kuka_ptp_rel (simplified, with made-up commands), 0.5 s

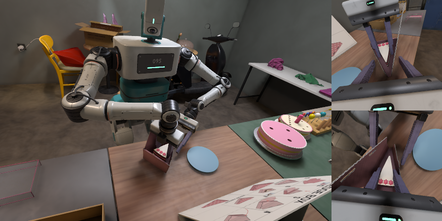R joints 76 30 -79 94 -92 92 -52, 442 -89 31, -13 13 -98, 90 43 -6, 43. L joints 56 46 -86 121 -138 26 20, 419 -42 31, 34 -80 -50, -92 -39 0, 88. Torso joints 283. Base. Camera 822 -403 581, -67 50 -55, 52 84 14

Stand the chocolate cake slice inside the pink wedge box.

R: PTP_REL {A1 -1.17, A2 1.09, A3 -0.28, A4 1.45, A5 -1.51, A6 -2.00, A7 -0.05}
R: GRIP(47.9)
